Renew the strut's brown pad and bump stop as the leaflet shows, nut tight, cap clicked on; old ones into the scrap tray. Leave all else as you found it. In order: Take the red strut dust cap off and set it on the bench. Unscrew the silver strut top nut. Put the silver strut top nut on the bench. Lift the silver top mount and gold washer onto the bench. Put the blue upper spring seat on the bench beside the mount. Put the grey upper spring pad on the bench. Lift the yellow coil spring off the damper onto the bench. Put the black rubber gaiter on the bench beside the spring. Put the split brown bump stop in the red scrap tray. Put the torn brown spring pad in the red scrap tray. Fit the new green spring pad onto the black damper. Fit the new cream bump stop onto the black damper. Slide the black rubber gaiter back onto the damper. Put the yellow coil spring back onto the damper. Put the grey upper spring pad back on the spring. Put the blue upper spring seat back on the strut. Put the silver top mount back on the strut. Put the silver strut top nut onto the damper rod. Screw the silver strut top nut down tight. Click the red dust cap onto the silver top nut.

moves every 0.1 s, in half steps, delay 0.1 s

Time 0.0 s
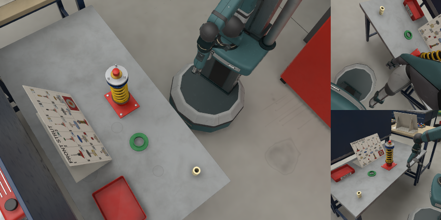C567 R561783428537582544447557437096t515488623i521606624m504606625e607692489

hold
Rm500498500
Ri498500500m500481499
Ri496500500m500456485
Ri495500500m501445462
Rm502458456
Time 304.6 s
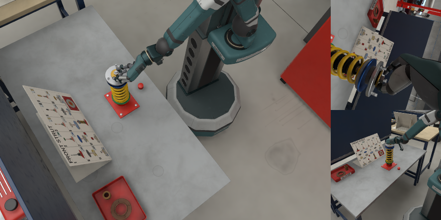C567 R461769403414547522474496404019t515523624i515570625m507543574e570682449

hold
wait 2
Rt500504500i500495500
hold
Rt500504500i500495500
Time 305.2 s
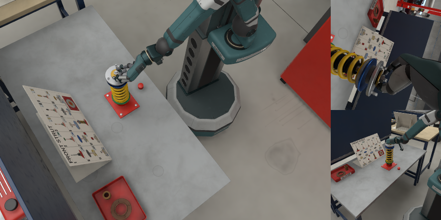C567 R461769404414547522474497404016t515525624i515568625m507543574e570682449

Rt500504500i500495500
Ri500495500
Rt500501500i500495500
R500500498t500498500i500495500
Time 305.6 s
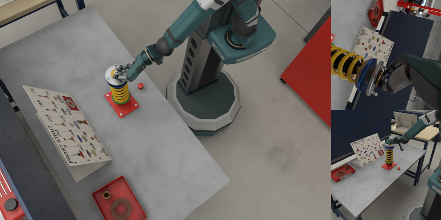C567 R461769404414547522474497404010t515528624i515562626m507543574e570682449

hold
Rt502518495i503484494m500500499
Rt504536486i507468483m500500497
R500500502t506547475i510459471
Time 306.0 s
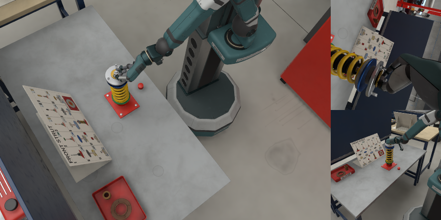C567 R461769403414547522474496404007t515529624i516558625m507544573e570682449

Rt506545476m500500497
Ri510458471m500500497
Rm500500497
Ri510457470m500500497
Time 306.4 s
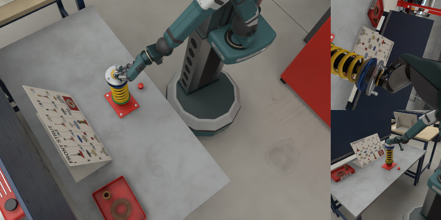C567 R461769404414547522473497404004t516532623i516559625m507544569e570682449

hold
Rm500500497
hold
Ri510456470m500500497
R501500496
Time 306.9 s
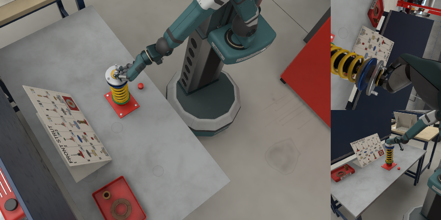C567 R461769404414547522473497404004t516532623i516559625m507544566e570682449

hold
Rm500501498
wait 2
R501500494 B504500495
B517500484
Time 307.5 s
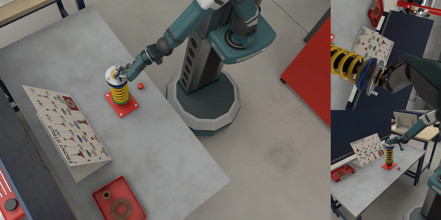C567 R461769404414547522473496404005t516532623i516559625m507545562e570682449

R501500496 B532499472
R498502498t503535480i511451467 B541499469
B540500472
B528500482
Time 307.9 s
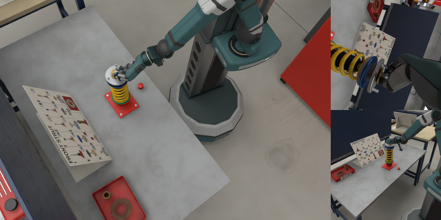C567 R460769405417547530464497407002t517537622i515563626m507545562e573682441

R497500496 B515501492
R499500496t504539479i511454469 B514501490
B526500477
R502500491 B539500465
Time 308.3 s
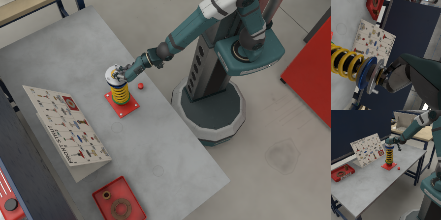C567 R460769405418547533460496408003t516534623i515561625m507545562e574682434

B542500465
B533500472
R503500495t505542477i510456471 B517501485
R503500495
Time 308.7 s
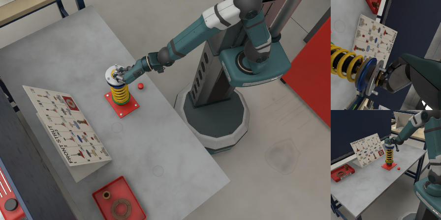C567 R460769404422547541452497413005t515531624i516558624m507545562e577682423

Rt506544475i510459472
hold
hold
R502500498500500500500 B504500497
